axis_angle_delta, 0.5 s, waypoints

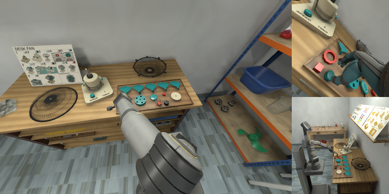R 378 224 65, 0 0 -100, 100 -3 0, 39, tips 13 14 104, 17 65 105, 3 66 105. Base. Head -9 53. Camera 13 148 607, 60 -9 -79, -15 -99 0

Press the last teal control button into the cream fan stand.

position: -0.2 0.1 -3.7; rotation: 0.40 0.22 0.89 0.2; gripper: 3.6; thumb: 0.0 0.2 0.0; index: 0.0 -0.2 0.0; middle: 0.0 -0.1 0.0
